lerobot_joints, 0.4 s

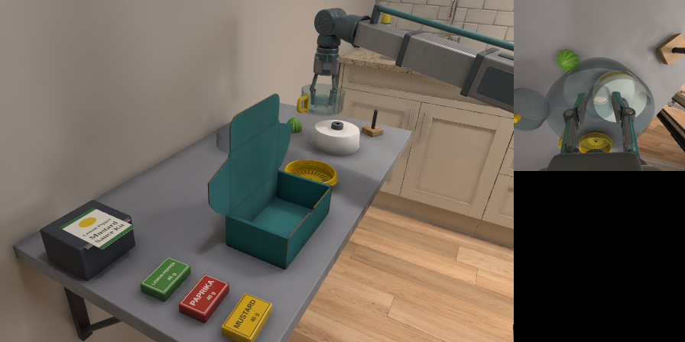R joints 15 98 151 117 0 -97 51, 749 -186 1009, 0 0 -100, -91 -40 0, 42. Torso joints 650. Base. Camera 333 935 1408, 43 -76 -49, -86 -51 2
{"j1.pos": 14.8, "j2.pos": 97.6, "j3.pos": 151.1, "j4.pos": 117.4, "j5.pos": -0.1, "j6.pos": -97.3, "j7.pos": 51.3, "grip.pos": 43, "t1.pos": 650.3, "forward.pos": 0.0, "left.pos": 0.0, "turn_left.pos": 0.0}

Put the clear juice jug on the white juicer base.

{"j1.pos": 14.1, "j2.pos": 97.4, "j3.pos": 116.0, "j4.pos": 83.1, "j5.pos": 0.1, "j6.pos": -97.6, "j7.pos": 83.7, "grip.pos": 40, "t1.pos": 650.3, "forward.pos": -0.2, "left.pos": 0.0, "turn_left.pos": 0.0}
